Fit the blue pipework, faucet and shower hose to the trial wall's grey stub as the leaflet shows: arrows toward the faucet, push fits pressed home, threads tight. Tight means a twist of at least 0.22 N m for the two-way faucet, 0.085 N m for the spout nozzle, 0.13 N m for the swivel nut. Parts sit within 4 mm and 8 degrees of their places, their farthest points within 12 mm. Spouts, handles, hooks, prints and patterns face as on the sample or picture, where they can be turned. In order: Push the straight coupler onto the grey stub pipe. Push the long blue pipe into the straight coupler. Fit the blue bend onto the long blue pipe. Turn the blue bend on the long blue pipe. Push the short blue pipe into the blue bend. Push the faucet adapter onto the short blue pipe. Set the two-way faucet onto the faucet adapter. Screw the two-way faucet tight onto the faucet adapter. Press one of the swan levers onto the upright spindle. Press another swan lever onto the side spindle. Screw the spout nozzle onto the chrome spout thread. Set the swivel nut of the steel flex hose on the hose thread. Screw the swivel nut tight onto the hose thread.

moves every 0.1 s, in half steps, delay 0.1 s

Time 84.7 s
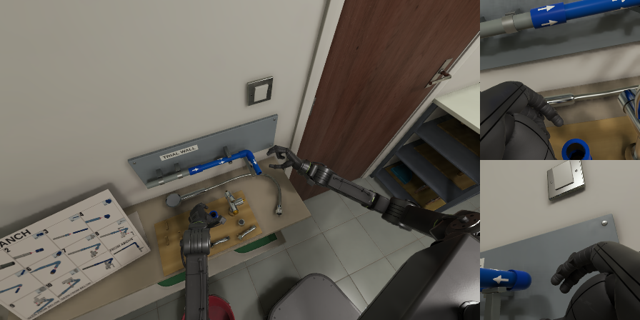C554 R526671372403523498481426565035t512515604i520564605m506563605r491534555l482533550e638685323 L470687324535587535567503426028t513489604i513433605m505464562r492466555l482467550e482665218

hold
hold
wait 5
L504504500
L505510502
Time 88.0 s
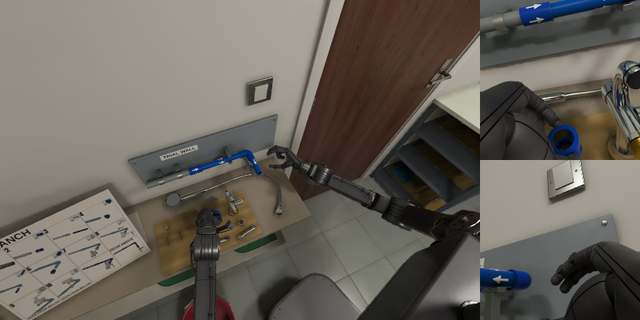C554 R526671372403523498481426565035t512515604i520564605m506563605r491534555l482533550e638685323 L477689322531586540565512425015t512480604i512442605m505463553r492466549l482466544e484669214

L589454447540520536500t501487497i502511497l500499499
L592456446543520537500t501485497i502513497
L593456448543522537500t502484496i502515496r500499499
L591458453542520539500t502482495i502517495
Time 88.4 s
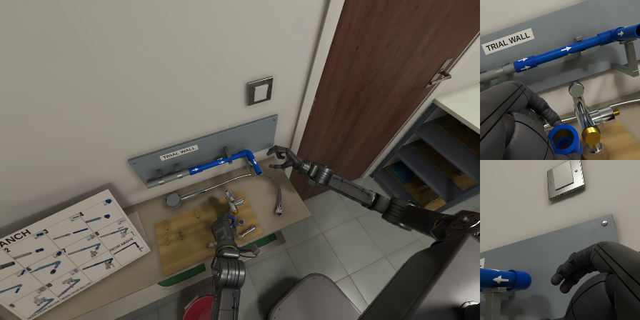C554 R526671372403523498481426565035t512515604i520564605m506563605r491534555l482533550e638685323 L491681314517580558550543425015t512479604i513442605m505462553r491465548l482465543e489671199

L582460469542520539500t502482495i503519495r500499499
L574464490543520539500
L560470521544522540500
L550474549544522540500
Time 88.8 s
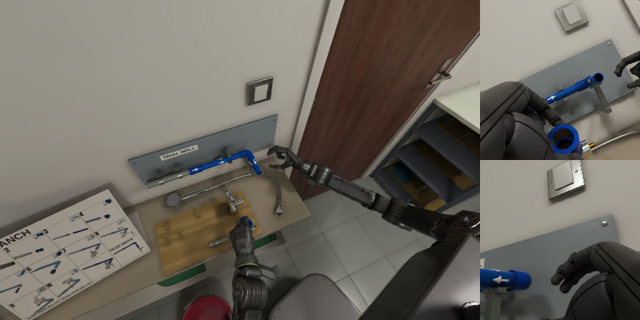C554 R526671372403523498482426565035t512515604i520564605m506563605r491534555l482533550e638685323 L505673310508566575527571435014t513479604i514442605m505462553r492464547l482465543e498676189

L541478570545522542500
L538478579545522542500
L536478585545522542500
L536478585544522540500
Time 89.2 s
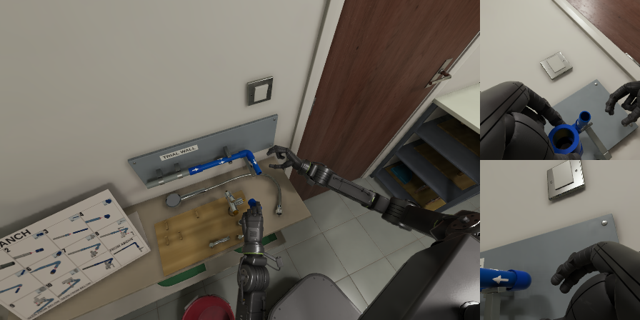C554 R526671372403523498482426565035t512515604i520564605m506563605r491534555l482533550e638685323 L512668323504544590499590456014t512479604i515442606m505462553r492464547l482465543e503683199

L533480577541520537500
L528484569538518534500
L520488550528512526500t503481495i501518494
L513490533519508516500
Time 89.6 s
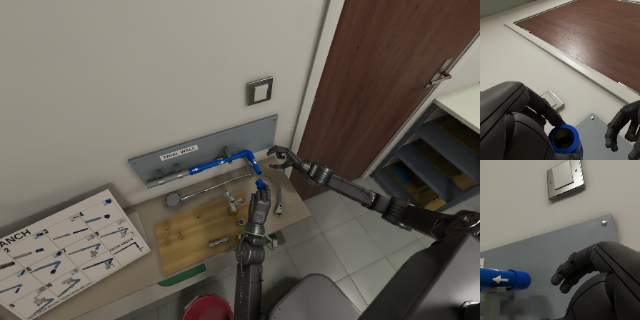C554 R526671372403523498482426565035t512515604i520564605m506563605r491534555l482533550e638685323 L518665337508522597474595480014t513479604i514442606m505462553r492464547l482465543e505687215

L509494516510504509500t503484496i500515495
Lt502490498i500509498
Lt501492498i500507498
hold
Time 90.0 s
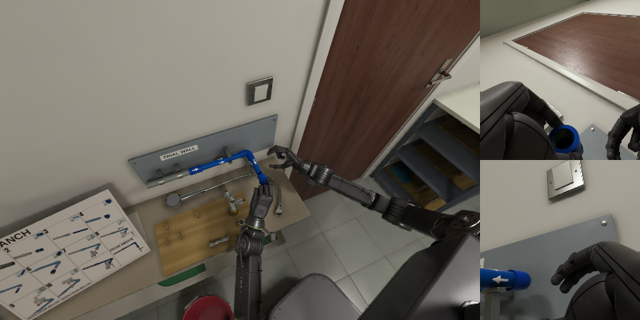C554 R526671372403523498482426565035t512515604i520564605m506563605r491534555l482533550e638685323 L519664340509517598468594487015t514480605i512442605m505462553r492464547l482465543e506687221

hold
Lt499491498
hold
L500498500
L499500503504496500500
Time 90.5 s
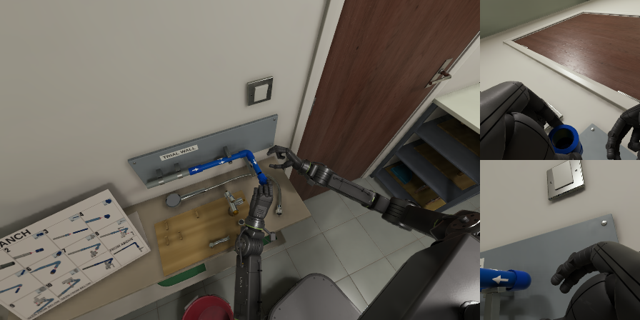C554 R526671372403523498482426565035t512515604i520564605m506563605r491534555l482533550e638685323 L519664340509517598468594487015t513480604i512441605m505462553r492464547l482465543e506687221

L498500505505494502500
L498500505
L499498507
L497498508
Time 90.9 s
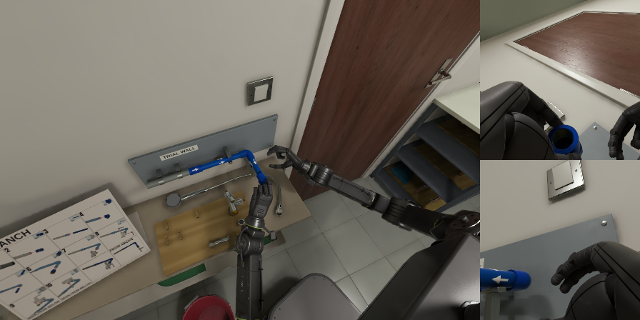C554 R526671372403523498482426565035t512515604i520564605m506563605r491534555l482533550e638685323 L519664341507515599468594488015t513480604i512441605m505462553r492464547l482465543e508688222

L496498510
L496498510
L496498510
L497500508
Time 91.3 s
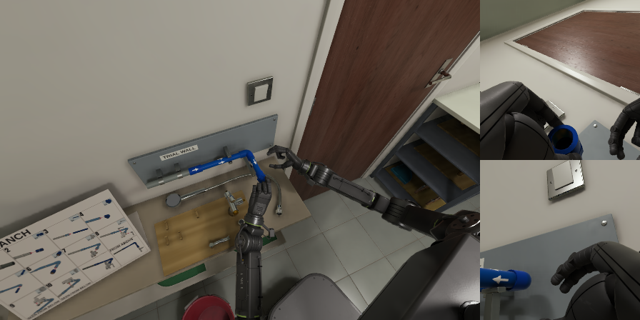C554 R526671372403523498482426565035t512515604i520564605m506563605r491534555l482533550e638685323 L518664343506515599468594488015t513480604i512441605m505462553r492464547l482465543e507688224

L497500508
L497498508
L496498510
L496498510
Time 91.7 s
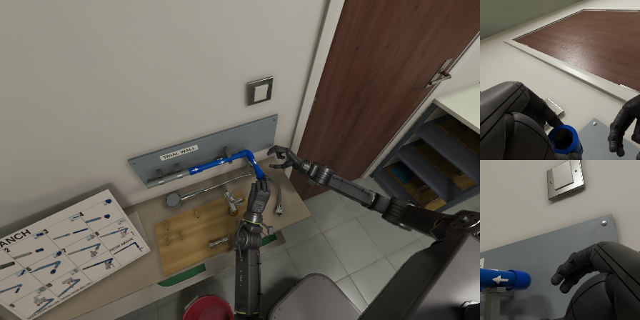C554 R526671372403523498482426565035t512515604i520564605m506563605r491534555l482533550e638685323 L517664345506515599468594488015t513480604i512441605m505462553r492464547l482465543e507688226

L495498509t499492498i502508498
L497498508
L498498505
hold
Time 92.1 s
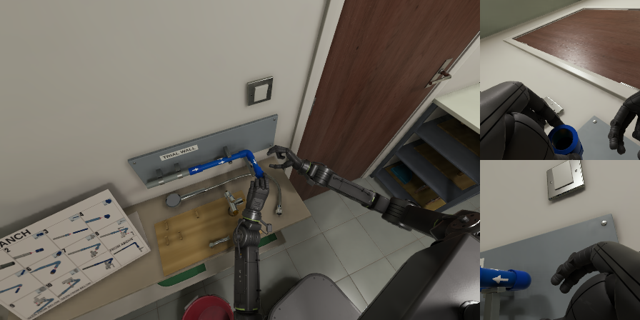C554 R526671372403523498482426565035t512515604i520564605m506563605r491534555l482533550e638685323 L516664347507515599468594488015t513480604i513442605m505462553r492464547l482465543e507687228

Lt500491498i501509498
Lt500489498i501511498
Lt500487497i501513497
Lt500485496i501515496
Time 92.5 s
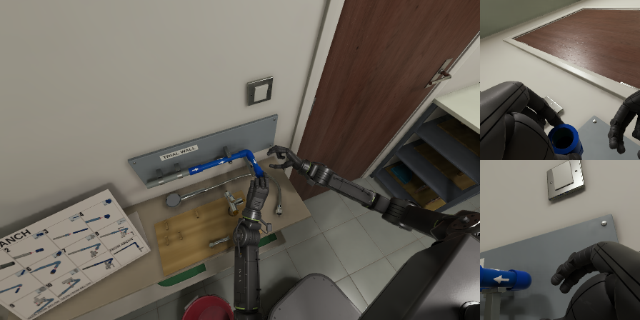C554 R526671372403523498482426565035t512515604i520564605m506563605r491534555l482533550e638685323 L516664347507515599468594488015t513480604i513442605m505462553r492464547l482465543e507687228

L497498503t501475492i503524491m500500501r500500501l500500501
L494498507t503463483i506535482
L494500511t504463482i507536481
L491500514t503462482i507536481r500500499
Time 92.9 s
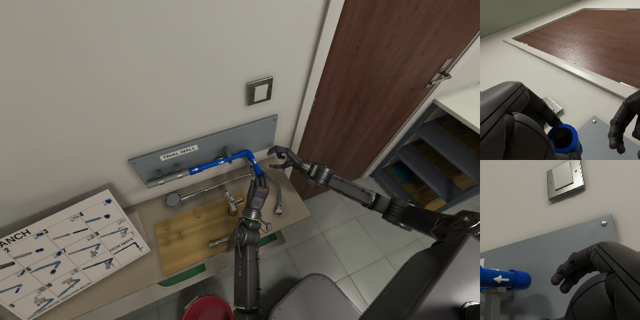C554 R527671372403523498482426565035t512515604i520564605m506563605r491534555l482533550e638685323 L516664348507515599468594488013t513479604i512443605m505462553r492464548l482465543e507687229

L490500519t502463482m500500499l500500499
L487500522500498500500
L487500522t503463482
hold
